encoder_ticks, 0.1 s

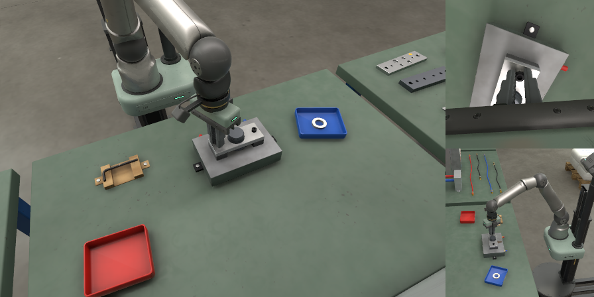R joints 3 27 20 88 -11 66 -96, 576 113 945, 1 -1 -100, -90 -43 -1, 12. Torso joints 405. Camera 990 -27 1443, -59 22 -77, 39 92 -4
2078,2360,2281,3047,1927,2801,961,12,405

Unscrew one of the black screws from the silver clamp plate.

2109,2369,2328,3044,1903,2809,758,22,405
